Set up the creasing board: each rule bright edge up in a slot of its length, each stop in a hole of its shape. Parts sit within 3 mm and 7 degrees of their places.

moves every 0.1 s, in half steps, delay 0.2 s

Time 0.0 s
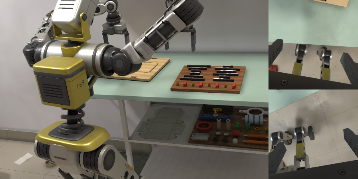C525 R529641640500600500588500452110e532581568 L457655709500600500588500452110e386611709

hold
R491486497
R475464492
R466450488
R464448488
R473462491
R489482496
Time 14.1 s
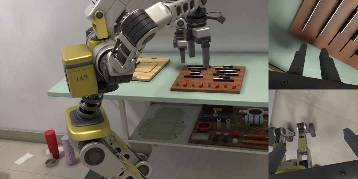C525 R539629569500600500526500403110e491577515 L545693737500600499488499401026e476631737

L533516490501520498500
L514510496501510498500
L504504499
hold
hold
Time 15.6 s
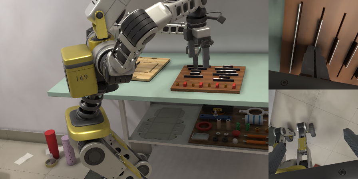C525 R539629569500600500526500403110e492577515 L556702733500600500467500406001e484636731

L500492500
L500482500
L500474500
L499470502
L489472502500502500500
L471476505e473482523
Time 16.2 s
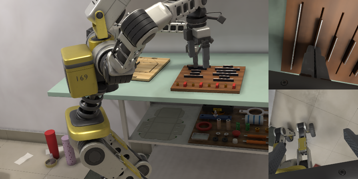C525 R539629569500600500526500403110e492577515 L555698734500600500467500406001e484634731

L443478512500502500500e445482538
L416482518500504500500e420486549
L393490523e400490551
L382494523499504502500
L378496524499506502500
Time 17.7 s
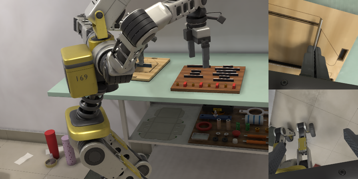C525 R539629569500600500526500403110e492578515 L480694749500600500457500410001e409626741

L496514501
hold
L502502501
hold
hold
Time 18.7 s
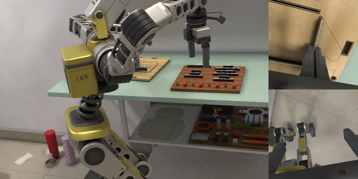C525 R539629569500600500526500403110e492577515 L477699749500600500456500410001e408626740

L500516500
L500514500
L500510500
L500506500
hold
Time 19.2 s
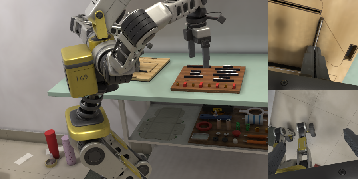C525 R539629569500600500526500403110e492577515 L477703749500600500456500410001e409626741

hold
L500502500500500500525
hold
hold
hold
L500494500
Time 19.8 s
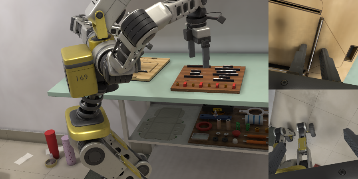C525 R539629569500600500526500403110e492577515 L477703749500600500456500410026e409626741

L500486500
L508476496
L518466489
L539462477498498499500
L561466464498496499500
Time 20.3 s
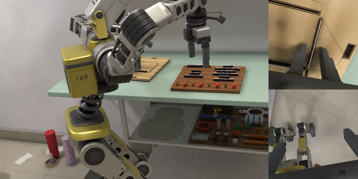C525 R539629569500600500526500403110e492577515 L479698748500600500456500410026e409626741

L584476452500496500500
L600484441500496500500
L608490437500496500500
L608494435500496500500
L610498436500494500500e625506500
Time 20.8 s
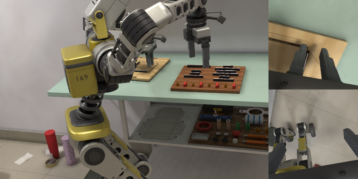C525 R539629569500600500526500403110e492577515 L502692735500600500459500409026e431628747

L610500436e627502488
L610502436500496500500e624502477
L608506435500496500500e619504466
L600512441501496498500
L587516449501496498500
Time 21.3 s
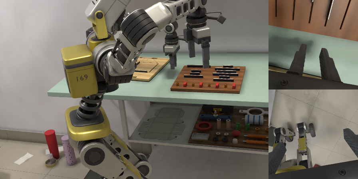C525 R539629569500600500526500403110e491578515 L531693718499600500464500407026e464630742

L564518461499496497500
L540518476
L521514488
hold
hold
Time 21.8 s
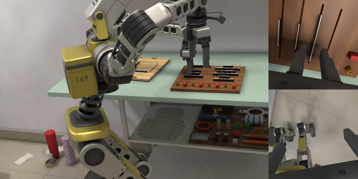C525 R539629569500600500526500403110e491578515 L546697709500600500466500406026e480632734

hold
hold
L500508500
L500518500
L500522500
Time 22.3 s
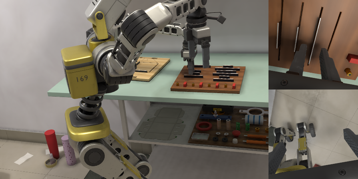C525 R539629569500600500526500403110e491578515 L547698709500600500466500406026e480633734

L500520500
L502514501
L500510500500498500474
hold
hold
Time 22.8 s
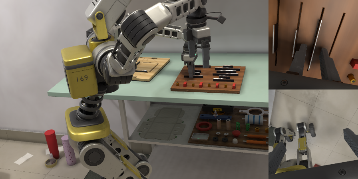C525 R539629569500600500526500403110e491578515 L547702709500600500466500406015e480635734

hold
L500498500
L500492500
L500482500
L500474500
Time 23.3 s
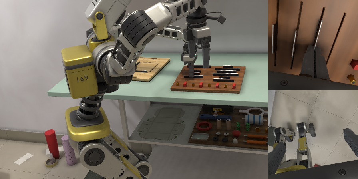C525 R539629569500600500526500403110e491578515 L547702709500600500467500406001e480635734

L499470502
L489472507
L472476514500502500500
L445480530
L424482544500504500500e421484541
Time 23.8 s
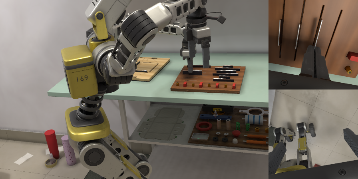C525 R539629569500600500526500403110e491578515 L544695710500600500466500406001e477632736

L403488556e401482542
L391494560499504502500
L383500564
L383500564500504500500
L383500564
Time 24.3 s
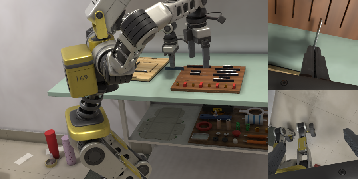C525 R539629569500600500526500403110e492578515 L518692725500600500464500407001e449629746

L383500564501502503500
L383500564501502503500
L383500564499504502500
L385500565500504500500
L386500563e397490455
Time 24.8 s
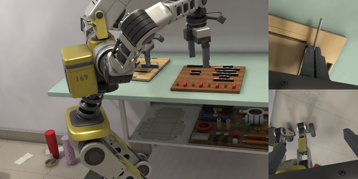C525 R539629569500600500526500403110e492578515 L486692742500600500461500408001e415627743

L384500562500502500500e405498449
L383500564499504502500
L385502565
L388504563502504501500
L401508555
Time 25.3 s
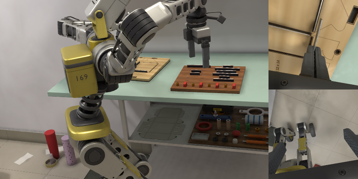C525 R539629569500600500526500403110e492577515 L455692759500600500458500409001e391625729

L419510544500504500500e472500471
L445510530e484508484
L466508518
L485512508
L495514503
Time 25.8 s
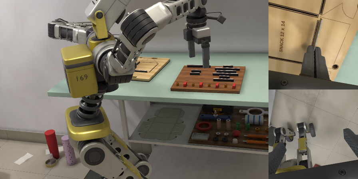C525 R539629569500600500526500403110e492577515 L436695769501600500456500410001e383625722

hold
L502502501
hold
L500500500
L500502500
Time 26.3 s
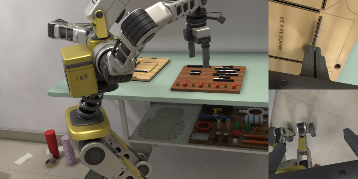C525 R539629569500600500526500403110e492577515 L436697770500600500456500410001e383625722

L500506500
L500512500
L500516500
L501518498
L501518498
L500518500
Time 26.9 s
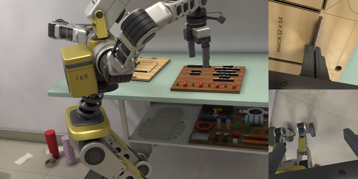C525 R539629569500600500526500403110e492577515 L435699770500600500456500410001e384625723

L502516501
L502510501
L500504500
hold
hold
